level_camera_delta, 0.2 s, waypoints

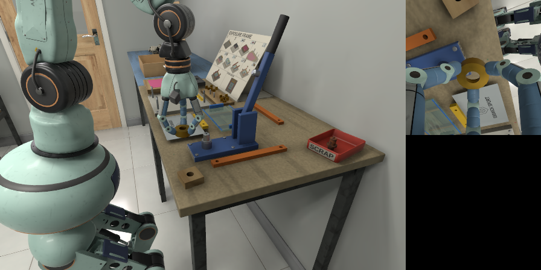R -61 276 552, -1 100 0, -86 -1 52, 35, tips 0 -26 145, 21 13 145, -22 13 146. Base. Camera 374, -1 48 88, 100 3 0

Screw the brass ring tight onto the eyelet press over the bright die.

R543483518500481500485t500528485i466480476m534480475
